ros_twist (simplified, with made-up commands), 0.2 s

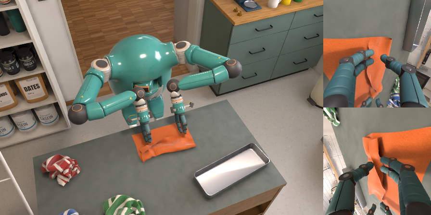R 468 -90 908, 66 0 -75, -75 -1 -66, 14, tips 0 -16 146, 12 15 147, -12 15 146. L 472 97 909, 66 1 -75, 75 0 66, 14, tips 0 16 145, 12 -15 147, -12 -15 146. Base. Camera 1274 -280 2101, -62 20 -76, 32 95 -1

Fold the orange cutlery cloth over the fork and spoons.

right_twist: {linear: {x: -0.030, y: -0.001, z: 0.015}, angular: {x: 0.00, y: 0.40, z: 0.00}}
right_gripper: {position: 0.027}
right_thumb: {thumb_x: 0.000, thumb_y: -0.028, thumb_z: 0.000}
right_index: {index_x: 0.000, index_y: 0.028, index_z: 0.000}
right_middle: {middle_x: 0.000, middle_y: 0.028, middle_z: 0.000}
left_twist: {linear: {x: -0.031, y: -0.004, z: 0.015}, angular: {x: 0.00, y: 0.40, z: 0.00}}
left_gripper: {position: 0.027}
left_thumb: {thumb_x: 0.000, thumb_y: 0.024, thumb_z: 0.000}
left_index: {index_x: 0.000, index_y: -0.024, index_z: 0.000}
left_middle: {middle_x: 0.000, middle_y: -0.028, middle_z: 0.000}
cmd_vel: {linear: {x: 0.000, y: 0.000}, angular: {z: 0.00}}
